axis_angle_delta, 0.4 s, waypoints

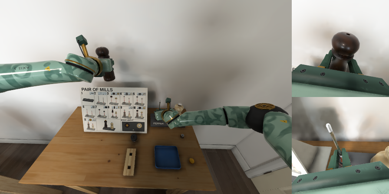R 602 -86 100, 79 21 -57, 26 -96 1, 11. L 623 196 423, 96 0 -27, 0 -100 0, 45. Base. Camera 152 1 602, 76 1 -65, 1 -100 0

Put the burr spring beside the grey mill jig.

right position: -0.2 0.0 14.7; rotation: -0.04 0.16 -0.99 0.5; gripper: 0.8
left position: 0.0 0.0 0.0; gripper: 3.0
